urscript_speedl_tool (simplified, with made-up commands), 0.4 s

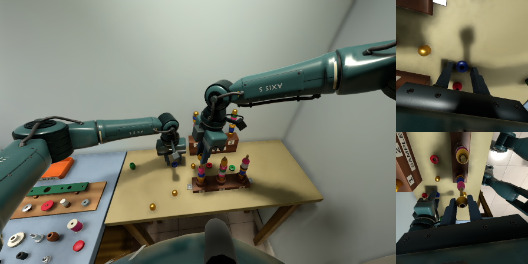R 13 370 311, -20 98 -8, 36 0 -93, 24. L -104 525 410, 0 100 0, -99 0 -11, 40. Base. Camera 1328, 0 65 76, 100 0 0

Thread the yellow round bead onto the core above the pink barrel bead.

right: speedl(in_tool([0.016, 0.000, 0.067, 0.00, 0.00, 0.00]), a=5)
right: rq_move(212)
left: speedl(in_tool([0.000, 0.000, 0.018, 0.00, 0.00, 0.00]), a=5)
left: rq_move(162)
set_base([0.000, 0.000, 0.000])
